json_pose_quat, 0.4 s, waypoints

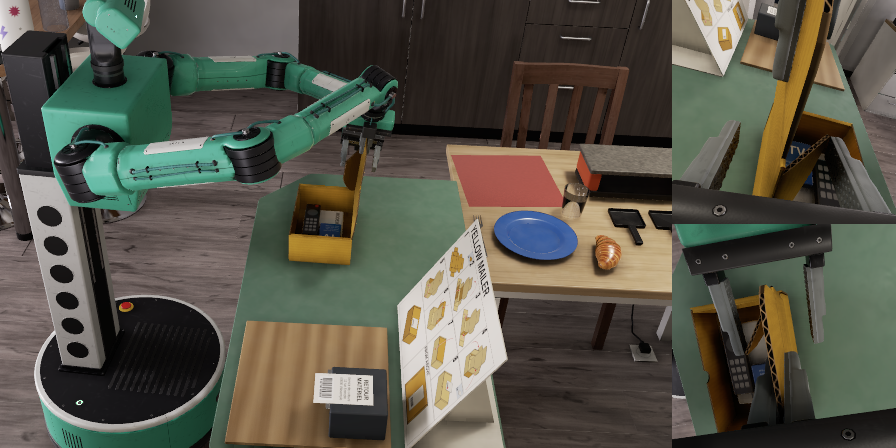R 674 43 249, -10 26 -96, 99 3 -10, 2. L 661 64 191, -2 -94 -34, -99 -2 13, 70. Base. Camera 731 -1632 1208, -6 81 -58, 99 10 4
{"right": {"position": [0.674, 0.043, 0.249], "rotation": [0.128, -0.693, -0.707, -0.057], "gripper": 0.002}, "left": {"position": [0.661, 0.064, 0.191], "rotation": [0.436, 0.610, -0.546, 0.373], "gripper": 0.070}, "base": [0.000, 0.000, 0.000]}

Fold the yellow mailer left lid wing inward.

{"right": {"position": [0.673, 0.043, 0.240], "rotation": [0.130, -0.692, -0.708, -0.055], "gripper": 0.000}, "left": {"position": [0.662, 0.062, 0.190], "rotation": [0.436, 0.610, -0.545, 0.376]}}
